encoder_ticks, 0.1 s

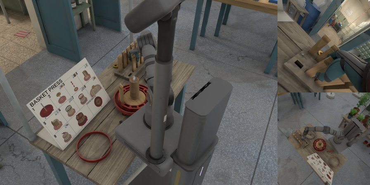R joints 30 57 -22 72 69 50 -97, 524 -309 106, 0 0 -100, 98 21 0, 26, tips 13 20 104, 17 59 106, 3 59 106. Torso joints 589. Base. Camera -400 620 1108, 49 -52 -70, -73 -69 0
2389,2695,1803,2870,2830,2614,945,26,13,20,104,17,59,106,3,59,106,589,0,0,2048

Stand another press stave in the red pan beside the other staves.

2388,2695,1803,2869,2830,2614,946,24,13,22,104,17,56,106,3,56,106,589,0,0,2048
